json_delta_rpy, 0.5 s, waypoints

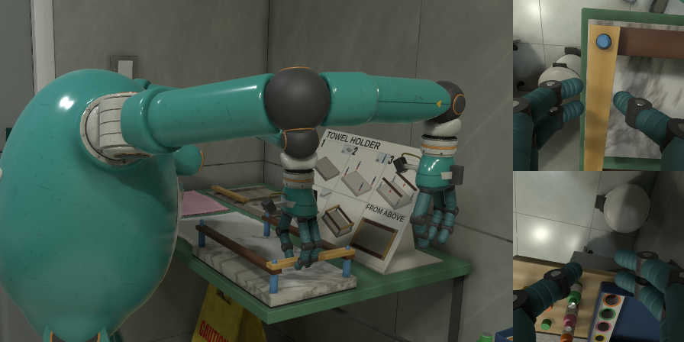R 524 -396 178, 1 0 -100, 87 50 1, 29, tips 0 -24 145, 12 23 146, -12 23 146. L 347 -212 88, 2 0 -100, -27 96 0, 27, tips 0 22 145, 12 -22 147, -12 -21 146. Base. Camera -77 -1309 507, 29 94 -21, 96 -29 3

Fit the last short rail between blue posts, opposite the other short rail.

{"right": {"position": {"x": 0.0, "y": 0.0, "z": -0.1}, "thumb": {"thumb_x": 0.0, "thumb_y": 0.0, "thumb_z": -0.1}, "index": {"index_x": 0.0, "index_y": 0.2, "index_z": -0.2}, "middle": {"middle_x": 0.0, "middle_y": 0.2, "middle_z": -0.2}}, "left": {"position": {"x": 5.6, "y": 26.4, "z": 36.9}, "rotation": {"roll": 0.3, "pitch": 1.5, "yaw": 3.1}, "grip": 0.22, "thumb": {"thumb_x": 0.0, "thumb_y": 0.3, "thumb_z": 0.0}, "index": {"index_x": 0.0, "index_y": -0.2, "index_z": -0.1}, "middle": {"middle_x": 0.0, "middle_y": -0.6, "middle_z": 0.0}}, "base": {"forward": -0.1, "left": 0.2, "turn_left": 0.0}}
